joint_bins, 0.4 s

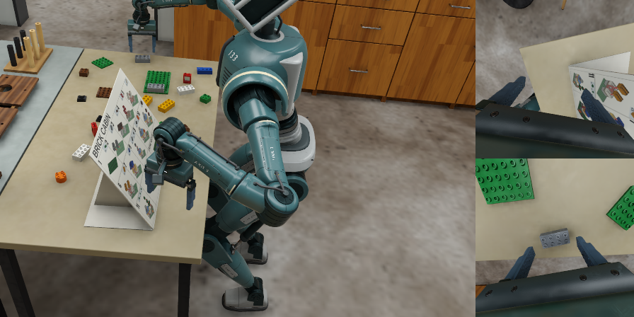R joints 90 62 -103 64 -84 78 -100, 506 -508 817, 0 1 -100, 98 19 0, 82. L joints -47 68 61 134 87 -109 92, 249 419 899, -1 0 -100, 92 -40 -1, 110. Torso joints 312. Base. Camera 117 1310 1802, -3 -76 -64, -99 -4 10

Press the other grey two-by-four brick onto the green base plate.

124 127 128 126 129 125 127 190 128 128 128 128 128 128 128 255 128 128 128 128
